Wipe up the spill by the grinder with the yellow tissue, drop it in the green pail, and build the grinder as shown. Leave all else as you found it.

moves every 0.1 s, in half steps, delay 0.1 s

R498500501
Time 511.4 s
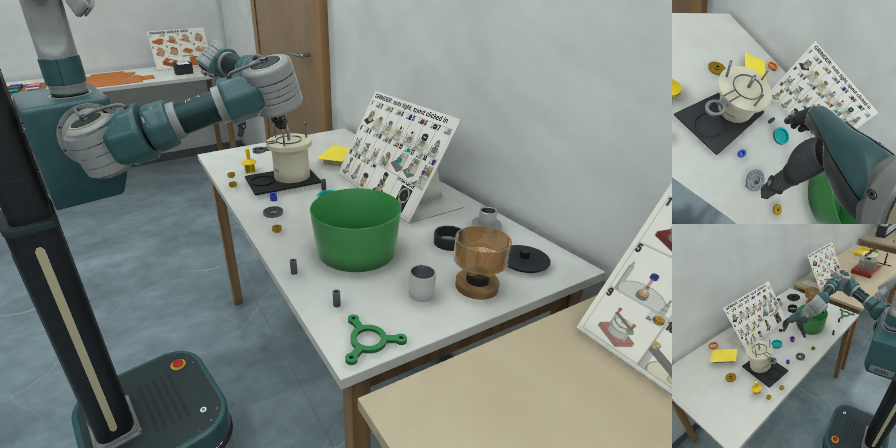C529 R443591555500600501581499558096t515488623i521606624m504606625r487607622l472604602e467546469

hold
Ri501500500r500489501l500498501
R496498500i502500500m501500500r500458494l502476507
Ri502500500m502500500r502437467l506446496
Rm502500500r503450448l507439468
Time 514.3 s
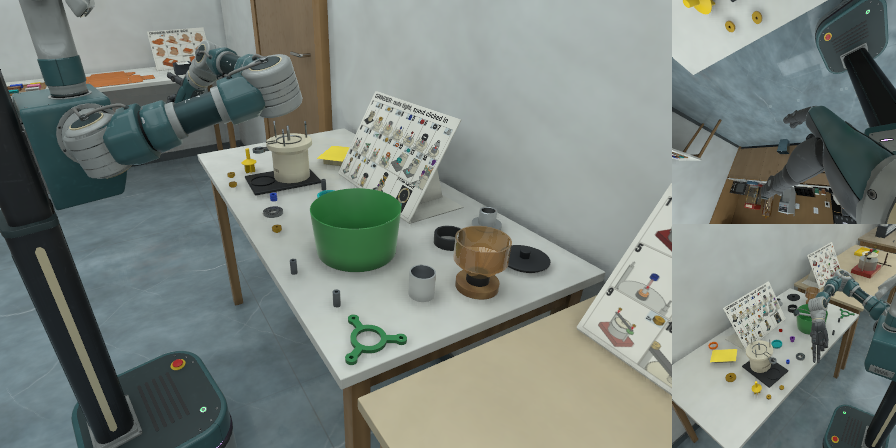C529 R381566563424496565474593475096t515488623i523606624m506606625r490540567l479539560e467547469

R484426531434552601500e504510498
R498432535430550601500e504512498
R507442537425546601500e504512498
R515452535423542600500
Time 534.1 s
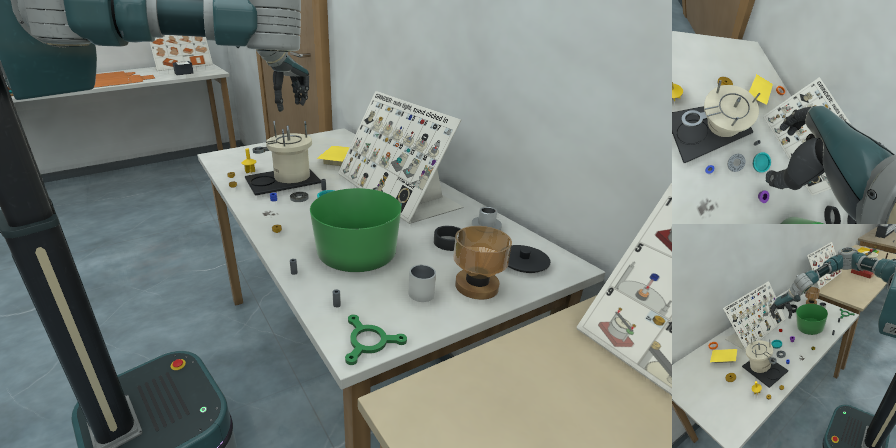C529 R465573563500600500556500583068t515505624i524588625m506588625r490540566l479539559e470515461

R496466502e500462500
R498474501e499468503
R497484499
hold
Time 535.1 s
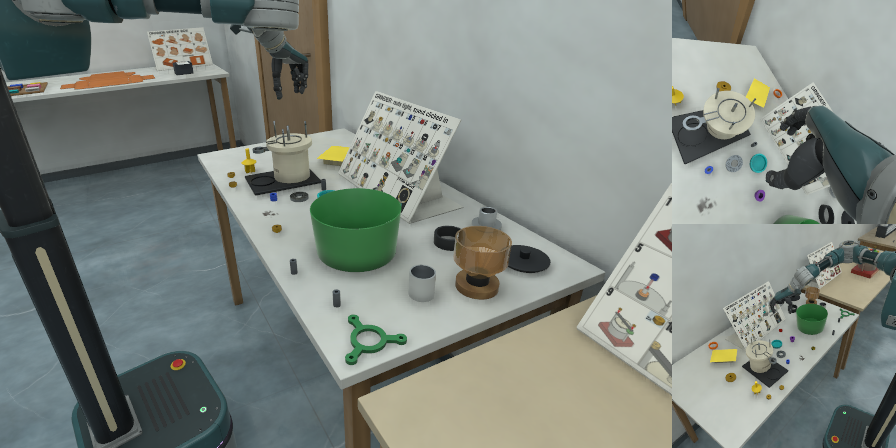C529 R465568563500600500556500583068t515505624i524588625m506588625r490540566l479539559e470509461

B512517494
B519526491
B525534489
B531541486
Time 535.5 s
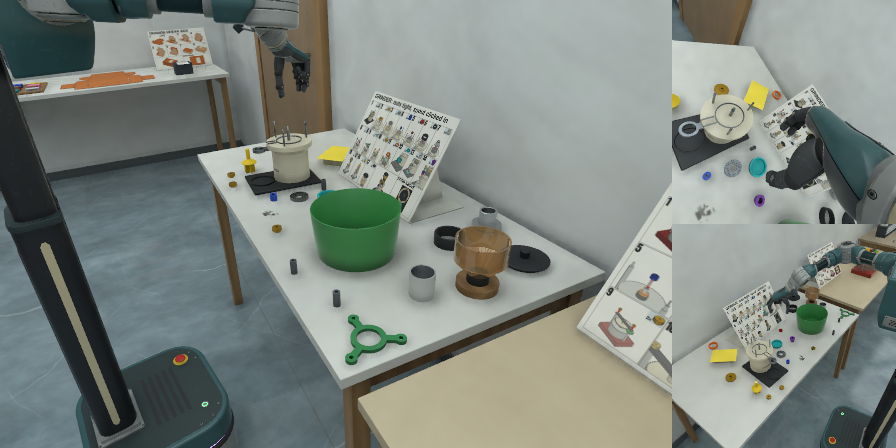C529 R467568570500600500558500581068t515505624i524588625m506588625r490540566l479539559e470509472

B535547484
B538550482
B540553481
B541555481
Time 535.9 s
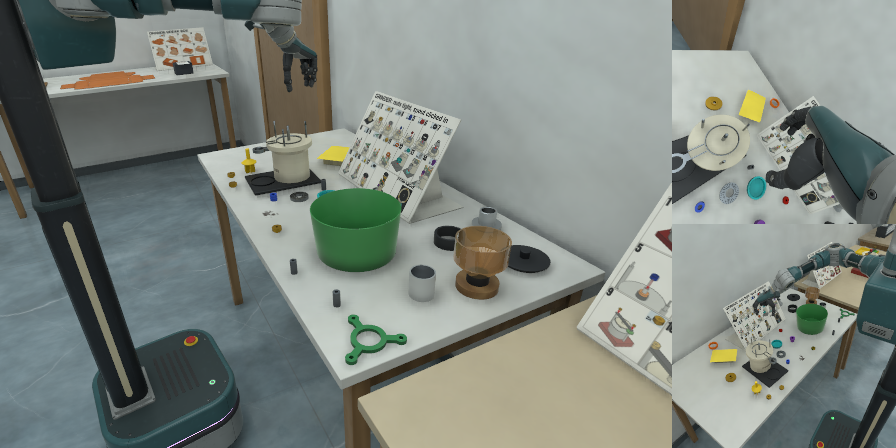C529 R472568590500600500562500579068t515505624i524588625m506588625r490540566l479539559e471509491

B541556481
B541555481
B540552481
B537549482
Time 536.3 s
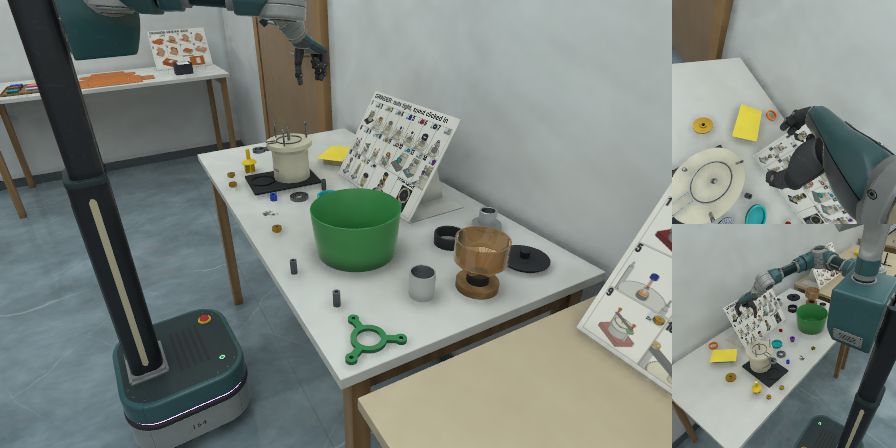C529 R479568612500600500566500575068t515505624i524588625m506588625r490540566l479539559e472509513

B533544484
B528538487
B523531489
B517523492
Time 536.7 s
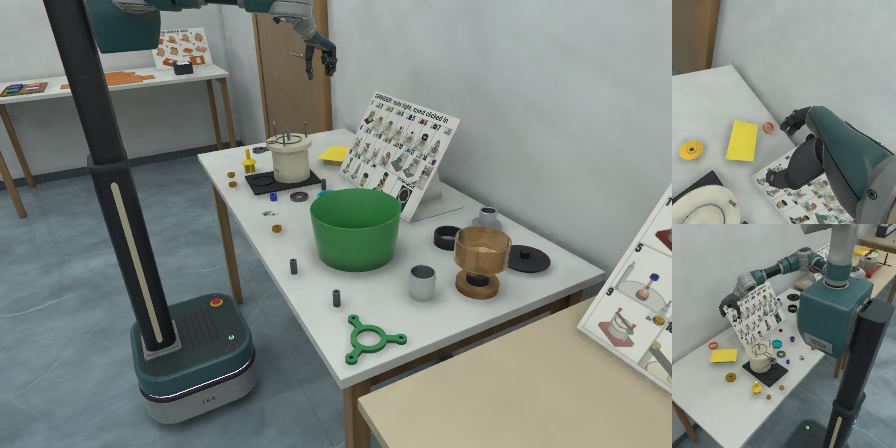C529 R486568629500600500569500572068t515505624i524588625m506588625r490540566l479539559e474509528

B511515495
hold
hold
hold
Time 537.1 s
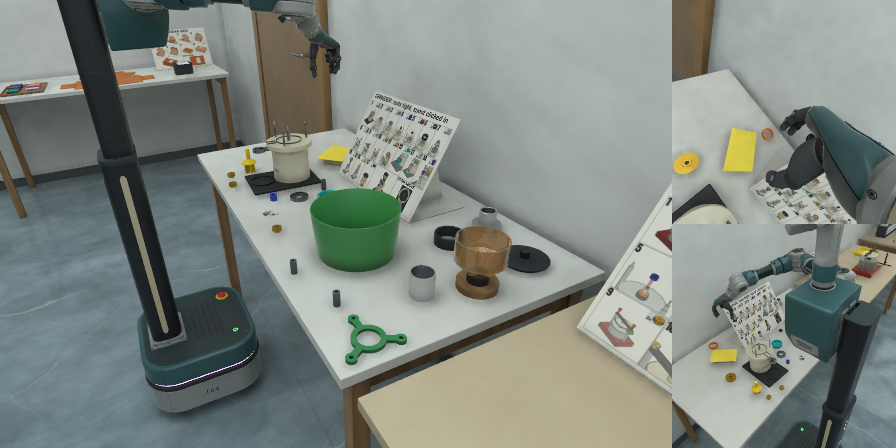C529 R488568634500600500570500571068t515505624i524588625m506588625r490540566l479539559e475509532

R502518504500496500500 B500501500
R505540513500492500500
R507564523500488500500
R510578524500484500500
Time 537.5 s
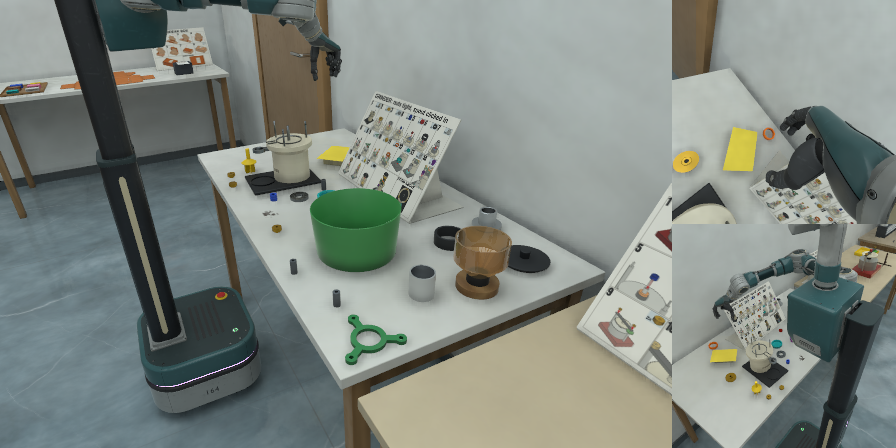C529 R489571634500600500568500573068t515505624i524588625m506588625r490540566l479539559e475511533

R513590520500480500500e493540526
R513596520500480500500e491540531
R512598523502480499500e489544535
R513600525502480499500
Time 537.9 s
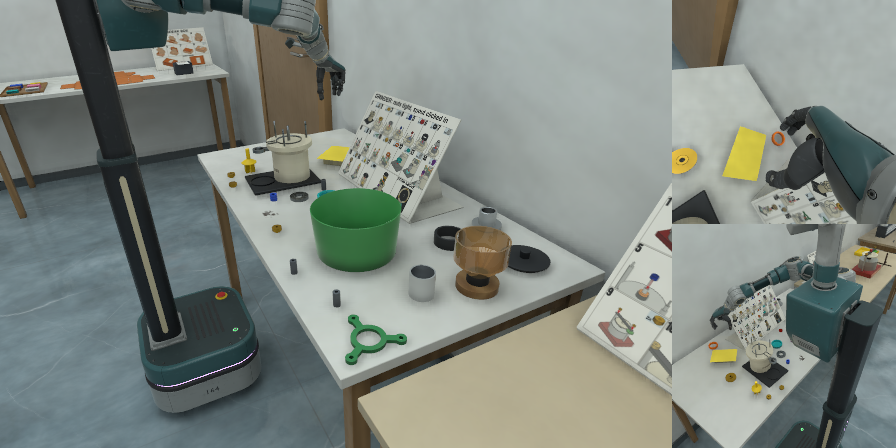C529 R492592640499600499557501582068t515505624i524588625m506588625r490540566l479539559e473521541

R513598525502478499500
R512598523500480500500
R509592518501482497500
R506584512501484497500e476540546
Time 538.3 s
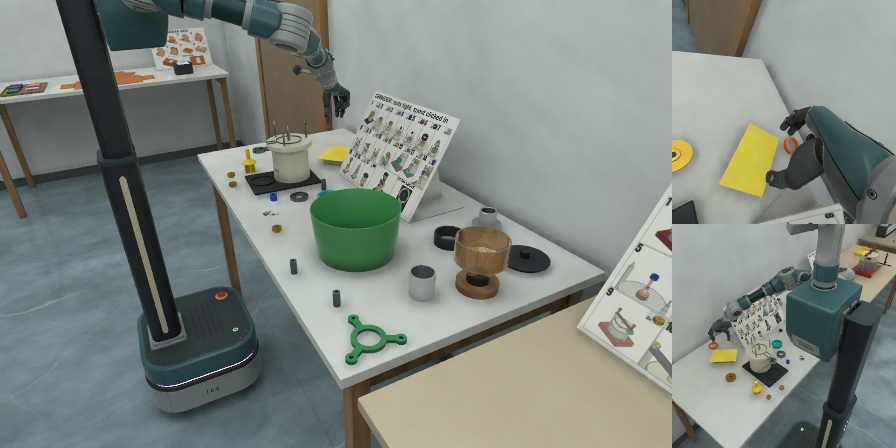C529 R495613645499600499544501590068t515505624i524588625m506588625r490540566l479539559e468532550

R504566507502488499500e479530538
R500544504502494499500
R496522500
R496506500
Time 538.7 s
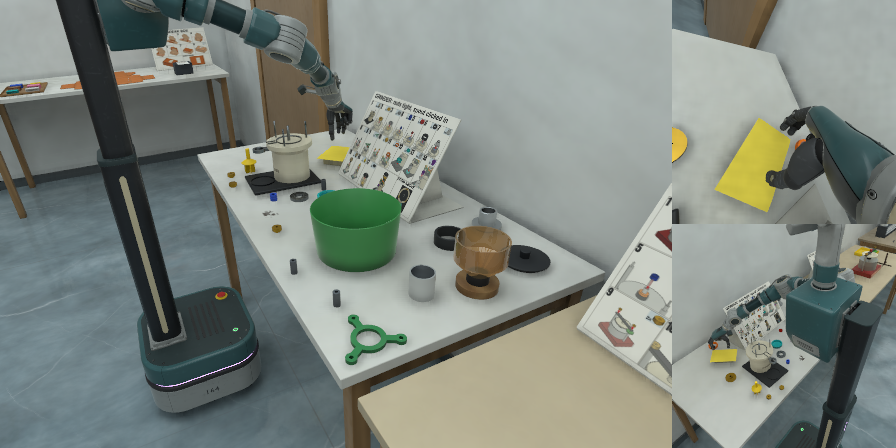C529 R496626646500600500537500593068t515505624i524588625m506588625r490540566l479539559e465537555

hold
hold
R498518496
R500536491
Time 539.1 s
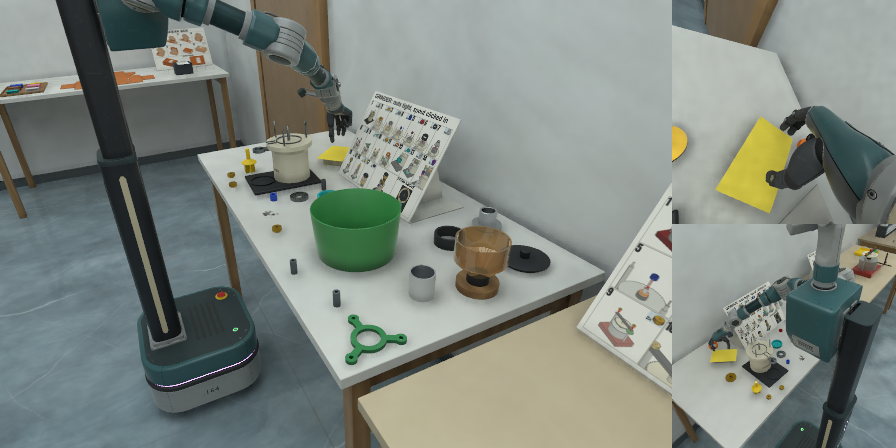C529 R497628646500600500538500593068t515505624i524588625m506588625r490540566l479539559e464537556

R496544493
R497540499
R496532500
R496522500
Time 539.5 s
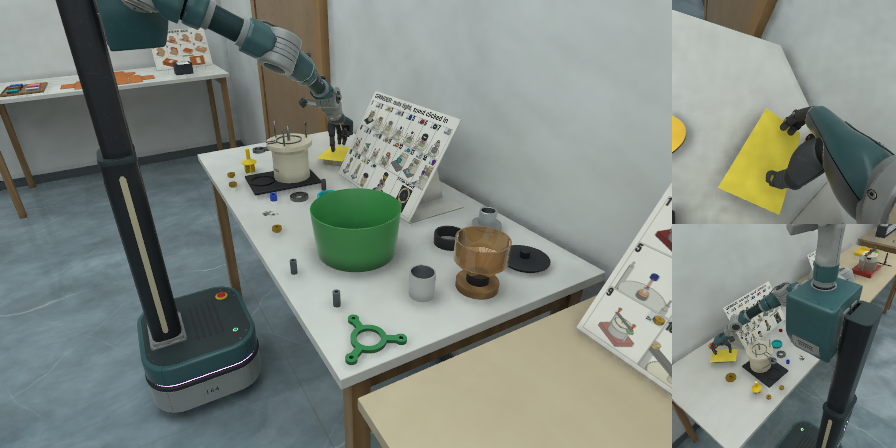C529 R496637645500600500538500593068t515505624i524588625m506588625r490540566l479539559e460544559

R497514499
R496514500
R496508500
hold
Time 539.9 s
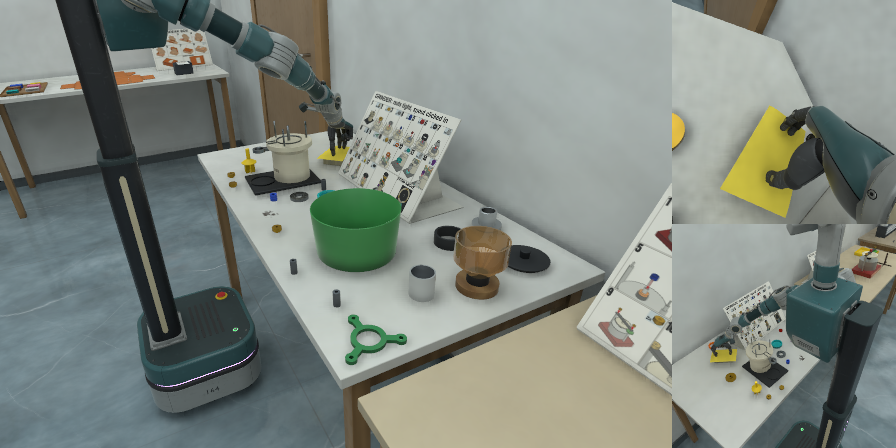C529 R497639645500600501538499593067t515505624i524588625m506588625r490540566l479539559e458546560

Rm501501501
hold
Rt500504500i500496500m500498501
Rt500506500i500494500m500495500
Rt500506500
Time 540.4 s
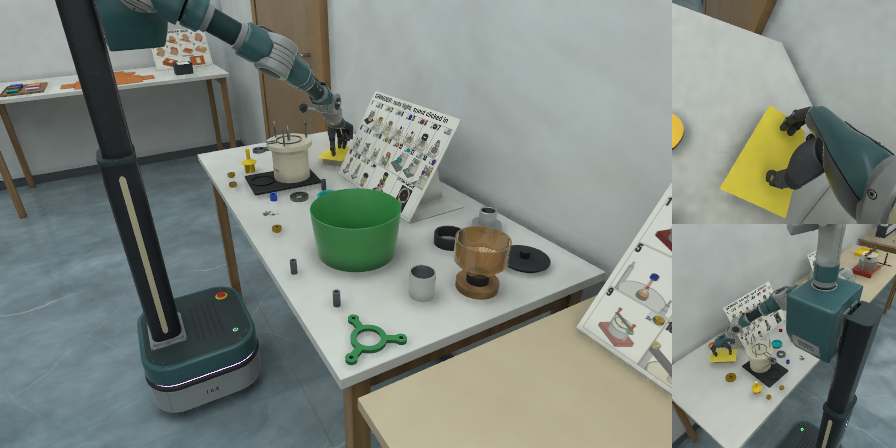C529 R497639645501600501538499593062t515508624i524585625m506587625r490540566l479539559e458546560

Rt500505500i500494500m500495500
Rt500505500m500495500
Rt500505500i500494500
Rt500504500i500495500m500496500
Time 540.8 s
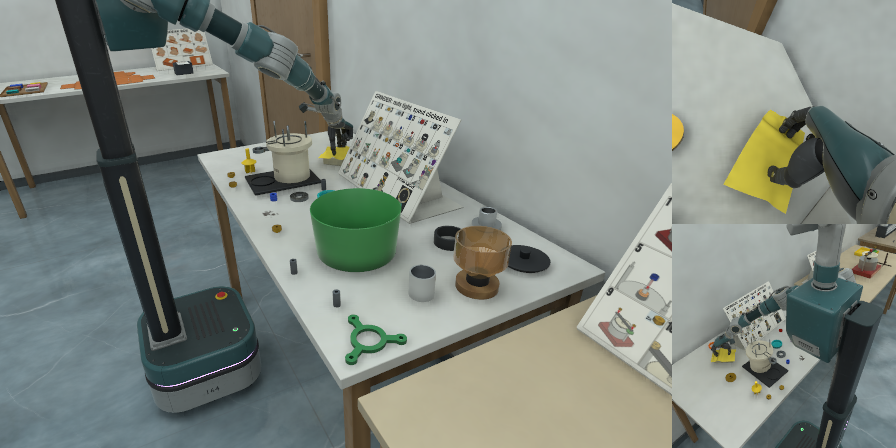C529 R497639646500600501538499593052t515514624i524581625m506580625r490540566l479539559e458546561

Rt500504500i500495500m500496500
Rt500504500i500495500m500496500
Rt500504500m500496500
Rt500504500i500495500m500496500
